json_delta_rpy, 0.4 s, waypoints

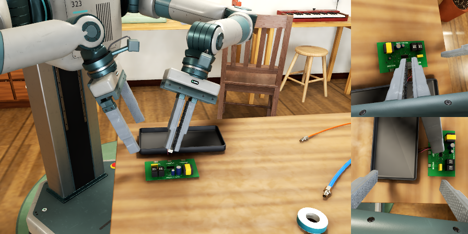R 495 -193 61, 28 25 -93, 62 -78 -2, 128. L 593 -174 53, 5 -53 -85, -65 -66 38, 9. Camera 982 -662 451, -54 70 -46, 79 62 1

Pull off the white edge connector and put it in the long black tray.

{"right": {"position": {"x": -11.2, "y": 37.9, "z": -6.8}, "rotation": {"roll": 0.0, "pitch": -2.2, "yaw": 5.0}}, "left": {"position": {"x": -0.3, "y": -0.1, "z": 0.3}, "grip": 0.00}}
